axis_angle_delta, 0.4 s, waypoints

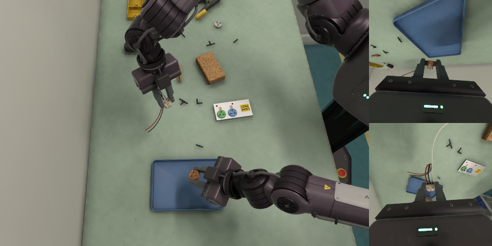R 455 -440 965, 9 33 -94, -96 27 0, 21. L 541 -248 893, 19 -65 -73, 96 30 -1, 28. Base. Camera 695 -147 1674, -29 -27 -92, -68 74 0

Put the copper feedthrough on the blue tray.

right position: 1.8 -9.7 -3.4; rotation: 0.03 0.97 -0.24 0.7; gripper: 0.0
left position: 1.4 -1.3 -4.6; rotation: 0.54 -0.19 0.82 1.1; gripper: 0.0
base: 0.0 0.0 0.0
